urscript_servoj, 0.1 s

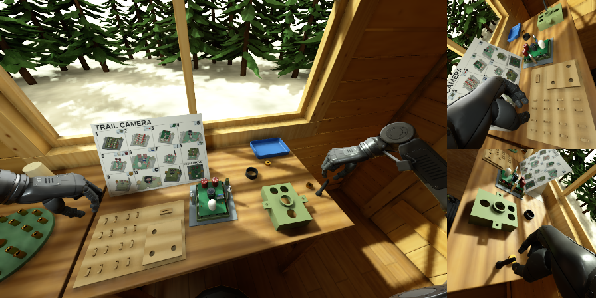R joints 7 71 11 84 104 -89 -67, 375 -504 112, 0 0 -100, 48 88 0, 11, tips 15 28 124, 15 64 125, 6 43 74, -10 40 66, -22 39 60. L joints 93 83 -86 119 108 -61 -28, 377 289 173, 0 1 -100, -51 86 1, 13, tips 15 -33 125, 24 -61 126, 7 -61 126, -10 -41 66, -22 -39 59. Torso joints 294. Base. Camera 94 -20 566, 74 -17 -65, -22 -98 1
servoj([0.1205, 1.2449, 0.1913, 1.4624, 1.8170, -1.5573, -1.1736]) # right
rq_move(227) # right
set_thumb([0.015, 0.028, 0.124]) # right
set_index([0.015, 0.064, 0.125]) # right
set_middle([0.006, 0.043, 0.074]) # right
set_ring([-0.010, 0.040, 0.066]) # right
set_little([-0.022, 0.039, 0.060]) # right
servoj([1.6168, 1.4492, -1.4986, 2.0725, 1.8849, -1.0567, -0.4813]) # left
rq_move(221) # left
set_thumb([0.015, -0.033, 0.125]) # left
set_index([0.024, -0.061, 0.126]) # left
set_middle([0.007, -0.061, 0.126]) # left
set_ring([-0.010, -0.041, 0.066]) # left
set_little([-0.022, -0.039, 0.059]) # left
set_torso([0.294])
set_base([0.000, 0.000, 0.0000])

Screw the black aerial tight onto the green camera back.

servoj([0.1107, 1.2322, 0.1891, 1.4600, 1.8068, -1.5469, -1.1842]) # right
rq_move(226) # right
set_index([0.015, 0.065, 0.125]) # right
set_little([-0.021, 0.039, 0.060]) # right
rq_move(223) # left
set_little([-0.021, -0.039, 0.059]) # left
set_base([0.000, 0.000, -0.0003])
